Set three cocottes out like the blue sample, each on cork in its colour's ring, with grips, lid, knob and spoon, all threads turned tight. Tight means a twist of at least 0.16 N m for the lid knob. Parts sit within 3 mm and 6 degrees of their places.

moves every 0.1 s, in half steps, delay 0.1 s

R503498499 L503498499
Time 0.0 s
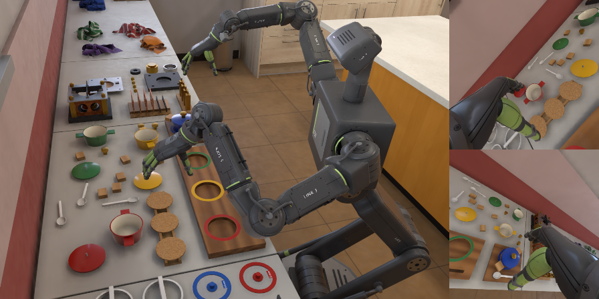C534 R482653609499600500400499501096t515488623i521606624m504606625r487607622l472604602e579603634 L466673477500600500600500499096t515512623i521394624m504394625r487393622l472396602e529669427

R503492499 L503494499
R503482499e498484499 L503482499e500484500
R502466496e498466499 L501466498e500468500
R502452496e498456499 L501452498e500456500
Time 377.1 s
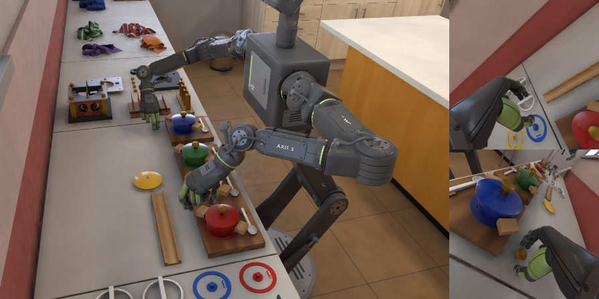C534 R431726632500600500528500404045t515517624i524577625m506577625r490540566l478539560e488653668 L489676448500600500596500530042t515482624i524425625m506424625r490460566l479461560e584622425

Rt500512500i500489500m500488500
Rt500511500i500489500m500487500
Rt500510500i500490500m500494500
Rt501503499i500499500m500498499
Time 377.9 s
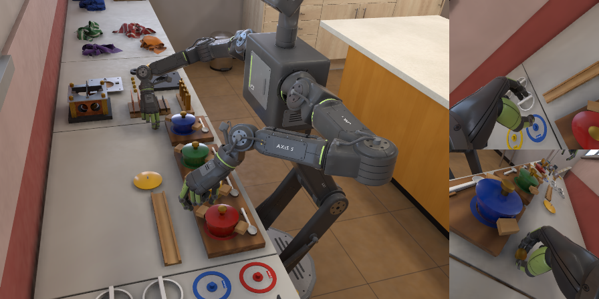C534 R431726632500600500528500404019t515530624i524566625m506563625r490540563l479539557e488653668 L489676448500600500596500530042t515482624i524425625m506424625r490460566l479461560e584622425

R503494499t502521493i498487496m499489496r500500497
R502480495500498500500t502517495i498489497m500491497r500500497l500500498e498482505
R503468484500494500500r500501497l500500498e498480505
R506466452499484502500l500500498
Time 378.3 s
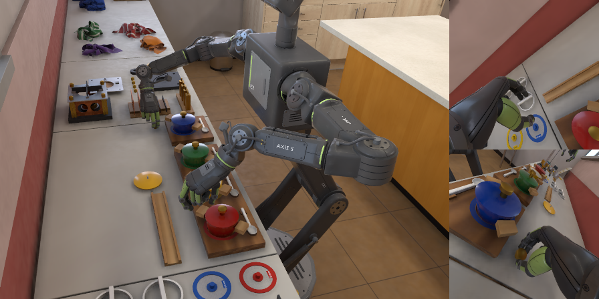C534 R431723631500600500530500405019t515529624i524565626m506563626r490540559l479539554e488650668 L489676448500600500596500530042t515482624i524425625m506424625r490460566l479461560e584622425

R511474422500472500500t502519494i498489497r500501497l500501498
R513480401500464500500t502522492i498487496m499490495l500501498
R514484390500462500500t502524491i498486495m499488495r500501498
R514486388500460500500t502525491l500501499
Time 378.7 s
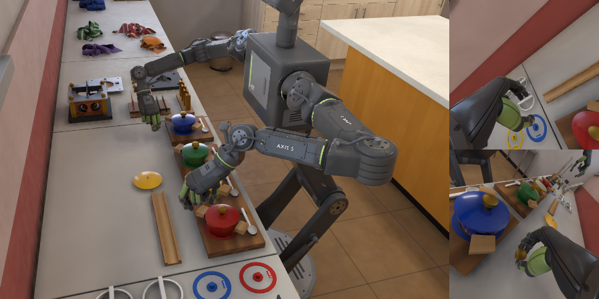C534 R433719611500600500552500415019t515530624i524565626m506562625r490541557l478540552e482655662 L489676448500600500596500530042t515482624i524425625m506424625r490460566l479461560e584622425

R514486388500460500500r499501499
R516486389500460500500r499501499
R516486389497460501500e451516424
R514486390497460501500
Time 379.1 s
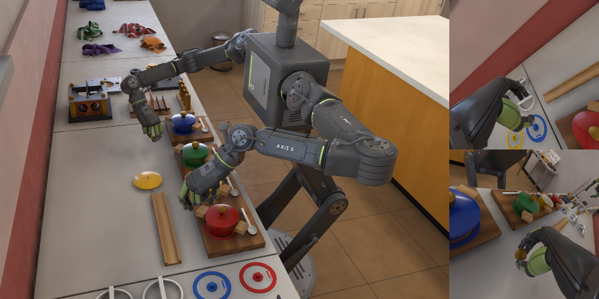C534 R436717589500600500573500432019t515530624i524565625m506562625r490542556l478541551e474659651 L489676448500600500596500530042t515482624i524425625m506424625r490460566l479461560e584622425

R514486390500460500500
R514488390500460500500
R514488390500462500500
R514486390499462502500
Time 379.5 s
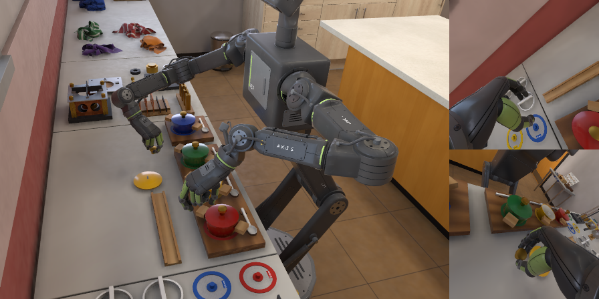C534 R438714565500600500590500457019t515530624i524565625m506562625r490543556l478541551e464662630 L489676448500600500596500530042t515482624i524425625m506424625r490460566l479461560e584622425

R515486393499460502500
R514488395500462500500
R513488401500464500500e489468377
R512490422497470501500e492460405 L501498503
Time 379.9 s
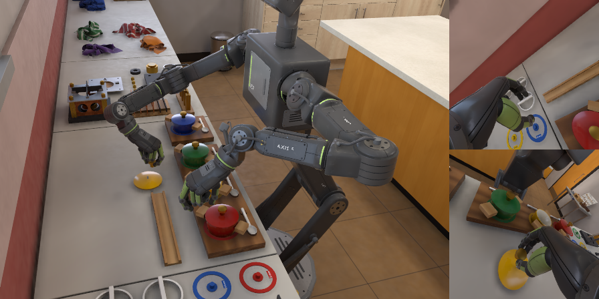C534 R441712541500600500599500485019t515530624i524565625m506562625r490543556l478541551e459660603 L489676448500600500596500530042t515482624i524425625m506424625r490460566l479461560e584621425

R507490444497480501500
R503494473499490502500
hold
hold
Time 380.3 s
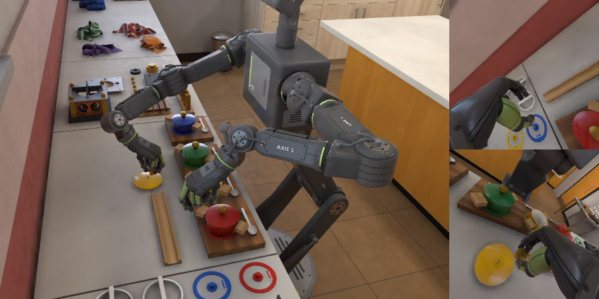C534 R443711530499600500600501498019t515530624i524565625m506562625r490543556l478541551e459654587 L489676448500600500596500530042t515482624i524425625m506424625r490460566l479461560e584622425

R503498503498500499500
hold
hold
hold
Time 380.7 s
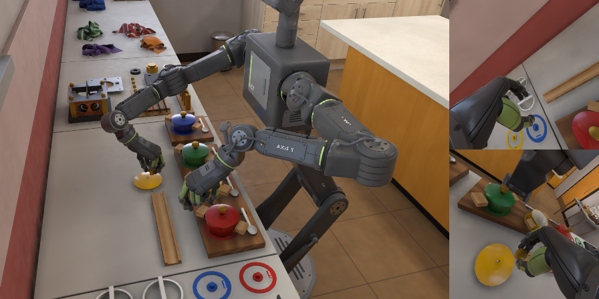C534 R443711530500600499600500499019t515530624i524565625m506562625r490543556l478541551e459654587 L489676448500600500596500529042t515482624i524425625m506424625r490460566l479461560e584622425

hold
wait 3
R500498504t504525490i497485495
hold
hold
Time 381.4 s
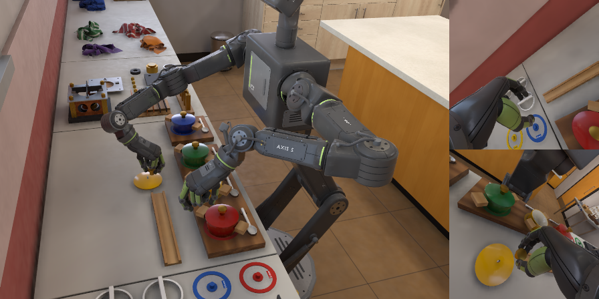C534 R443711530500600499600500498019t515530624i524565625m506562625r490543556l478541551e459654587 L489676448500600500596500530042t515482624i524425625m506424625r490460566l479461560e584622425

hold
hold
Re493482497
Re489472500
